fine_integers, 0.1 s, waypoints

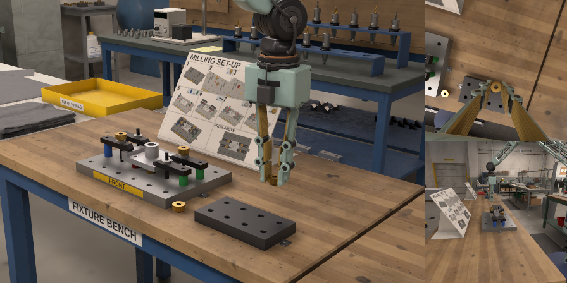R 850 -365 968, 1 -1 -100, 14 -99 1, 29. Camera -124 -1056 1436, 70 63 -32, 67 -74 1
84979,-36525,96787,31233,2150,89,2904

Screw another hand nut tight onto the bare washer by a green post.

84168,-30948,97451,30891,5808,-29,0
